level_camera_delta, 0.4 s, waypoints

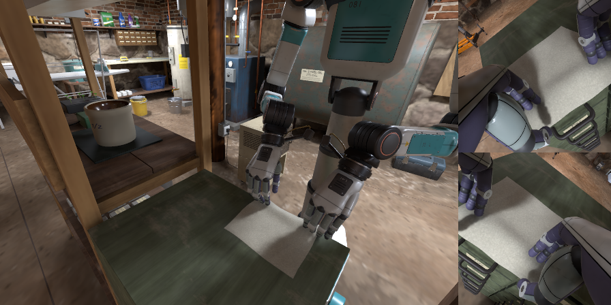R 118 376 460, 18 98 0, -60 11 -79, 36, tips 16 22 122, 21 73 123, 4 73 123, -12 74 119, -28 75 107. L 210 377 374, -4 99 16, 73 -8 68, 36, tips 15 -21 122, 21 -73 123, 4 -73 122, -12 -74 120, -28 -75 108. Camera 396, 1 47 88, 100 -1 0

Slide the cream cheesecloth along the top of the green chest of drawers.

R500501500500500500501t500500500i500500500m501501500l500500500 L502504501501500499501t500501500i500500500m500500501r500500500l500500501
